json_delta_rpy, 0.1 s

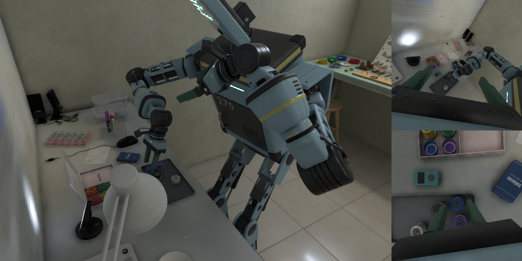R 419 -176 51, 33 0 -94, 2 -100 1, 47. L 400 93 480, 26 -81 -52, -86 -44 25, 110. Base. Camera 845 686 763, -53 -68 -50, -79 61 1

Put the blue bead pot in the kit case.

{"right": {"position": {"x": 0.4, "y": -0.4, "z": -5.1}}}
